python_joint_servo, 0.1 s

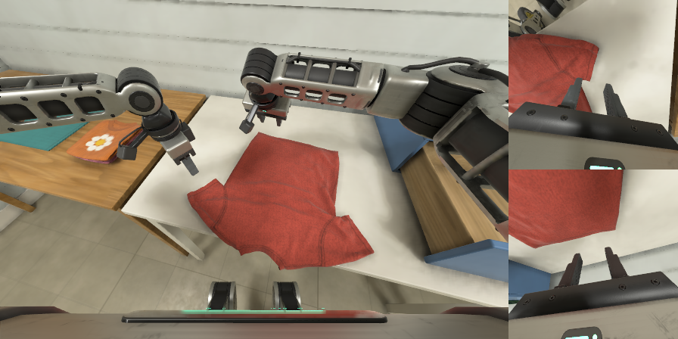R joints 86 14 -89 85 54 -91 92, 557 -51 942, 49 -20 -85, 36 93 0, 43. L joints 91 51 -98 115 87 -78 13, 410 176 904, 6 -8 -99, 78 63 0, 41. Torso joints 388. Base. Head 0 52. Camera 116 0 1254, 62 0 -78, 0 -100 0
right.servo_j([1.503, 0.248, -1.555, 1.490, 0.947, -1.591, 1.608])
right.gripper.move(0.043)
left.servo_j([1.592, 0.890, -1.702, 2.003, 1.515, -1.359, 0.229])
left.gripper.move(0.041)
torso.move(0.388)
base.move(0.000, 0.000, 0.000)
head.move(0.001, 0.900)

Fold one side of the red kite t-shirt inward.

right.servo_j([1.509, 0.249, -1.546, 1.492, 0.953, -1.601, 1.602])
left.servo_j([1.600, 0.892, -1.694, 2.005, 1.525, -1.370, 0.228])
torso.move(0.363)
